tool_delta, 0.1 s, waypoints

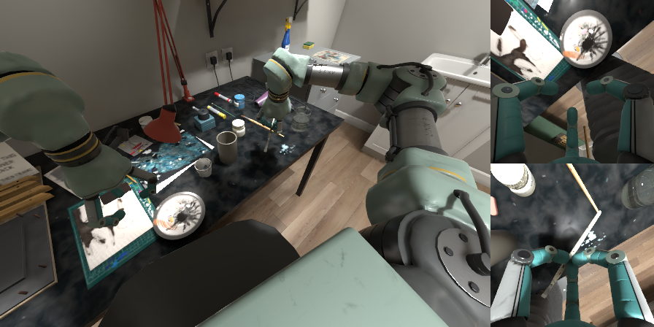R 107 397 538, 6 96 27, 96 3 -29, 4, tips 0 -13 132, 7 4 132, -7 5 132. L -251 337 187, 0 100 0, 89 0 46, 46, tips 0 31 133, 27 -15 133, -27 -15 132. Base. Head -28 48. Camera 1277, 0 75 67, 100 0 0

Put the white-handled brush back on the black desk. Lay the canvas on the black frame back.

R425482531494475525496t500503498i496498497m504497497 L500500500500500499499t500500500i499500500m501500500 B500500500 E496501
